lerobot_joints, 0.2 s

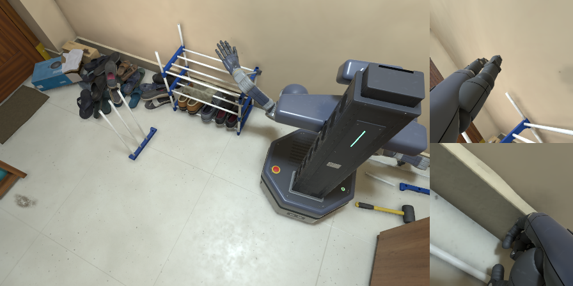R joints 44 24 48 52 21 -66 -94, 315 -553 63, 0 0 -100, 100 -8 0, 14, tips 18 27 106, 17 67 108, 6 43 74, -10 40 66, -22 39 60. L joints 30 33 48 124 26 -72 -36, 330 599 581, 54 56 -62, -44 -44 -78, 29, tips 55 -104 74, 27 -143 97, 4 -153 102, -18 -145 97, -40 -123 85. Torso joints 20. Base. Camera -679 264 1586, 44 20 -88, 33 -94 -5
{"right_j1.pos": 43.6, "right_j2.pos": 23.8, "right_j3.pos": 48.4, "right_j4.pos": 51.7, "right_j5.pos": 21.4, "right_j6.pos": -66.3, "right_j7.pos": -93.8, "right_grip.pos": 14, "right_thumb_x.pos": 17.8, "right_thumb_y.pos": 26.6, "right_thumb_z.pos": 106.2, "right_index_x.pos": 17.1, "right_index_y.pos": 67.4, "right_index_z.pos": 108.0, "right_middle_x.pos": 6.2, "right_middle_y.pos": 43.2, "right_middle_z.pos": 74.4, "right_ring_x.pos": -10.0, "right_ring_y.pos": 40.1, "right_ring_z.pos": 65.9, "right_little_x.pos": -21.6, "right_little_y.pos": 39.3, "right_little_z.pos": 59.7, "left_j1.pos": 30.3, "left_j2.pos": 32.7, "left_j3.pos": 48.5, "left_j4.pos": 124.1, "left_j5.pos": 26.3, "left_j6.pos": -72.5, "left_j7.pos": -35.8, "left_grip.pos": 31, "left_thumb_x.pos": 55.2, "left_thumb_y.pos": -103.6, "left_thumb_z.pos": 74.1, "left_index_x.pos": 26.9, "left_index_y.pos": -143.2, "left_index_z.pos": 96.5, "left_middle_x.pos": 4.3, "left_middle_y.pos": -153.0, "left_middle_z.pos": 102.2, "left_ring_x.pos": -17.8, "left_ring_y.pos": -144.9, "left_ring_z.pos": 97.2, "left_little_x.pos": -40.0, "left_little_y.pos": -122.9, "left_little_z.pos": 85.4, "t1.pos": 19.8, "forward.pos": 0.0, "left.pos": 0.0, "turn_left.pos": 0.0}

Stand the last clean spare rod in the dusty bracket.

{"right_j1.pos": 44.7, "right_j2.pos": 24.1, "right_j3.pos": 48.2, "right_j4.pos": 49.9, "right_j5.pos": 21.5, "right_j6.pos": -65.8, "right_j7.pos": -95.9, "right_grip.pos": 14, "right_thumb_x.pos": 17.7, "right_thumb_y.pos": 26.4, "right_thumb_z.pos": 106.2, "right_index_x.pos": 17.0, "right_index_y.pos": 67.3, "right_index_z.pos": 108.1, "right_middle_x.pos": 6.2, "right_middle_y.pos": 43.3, "right_middle_z.pos": 73.8, "right_ring_x.pos": -10.0, "right_ring_y.pos": 40.1, "right_ring_z.pos": 65.9, "right_little_x.pos": -21.4, "right_little_y.pos": 39.3, "right_little_z.pos": 59.8, "left_j1.pos": 30.3, "left_j2.pos": 32.6, "left_j3.pos": 48.5, "left_j4.pos": 124.1, "left_j5.pos": 26.2, "left_j6.pos": -72.5, "left_j7.pos": -35.8, "left_grip.pos": 31, "left_thumb_x.pos": 54.9, "left_thumb_y.pos": -104.0, "left_thumb_z.pos": 74.1, "left_index_x.pos": 26.8, "left_index_y.pos": -142.9, "left_index_z.pos": 96.5, "left_middle_x.pos": 4.3, "left_middle_y.pos": -153.0, "left_middle_z.pos": 102.2, "left_ring_x.pos": -17.9, "left_ring_y.pos": -144.5, "left_ring_z.pos": 97.8, "left_little_x.pos": -40.0, "left_little_y.pos": -122.9, "left_little_z.pos": 85.4, "t1.pos": 19.8, "forward.pos": -0.2, "left.pos": 0.1, "turn_left.pos": 0.0}
